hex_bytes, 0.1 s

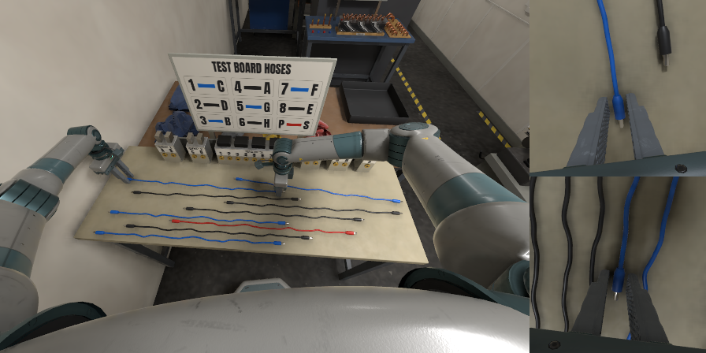R 63 745 423, 0 100 0, 10 0 100, 23. L -619 746 489, 0 100 0, -9 0 -100, 23. Base. Head -5 56. Camera 763, 0 83 56, 100 0 0

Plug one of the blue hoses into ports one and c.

800800800800800800D2B8048037FA800800800D2B800800800800800
